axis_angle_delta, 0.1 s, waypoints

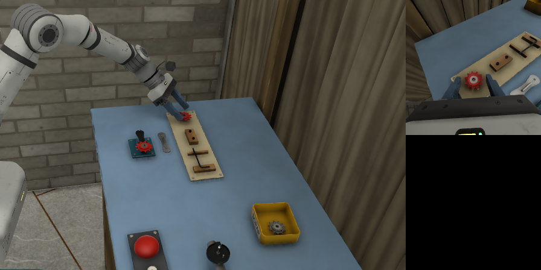R 634 361 40, 69 -23 -69, -32 -95 -1, 58. Camera 529 -864 910, 12 78 -61, 99 -7 11

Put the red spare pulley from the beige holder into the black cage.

position: 0.5 -0.3 -1.1
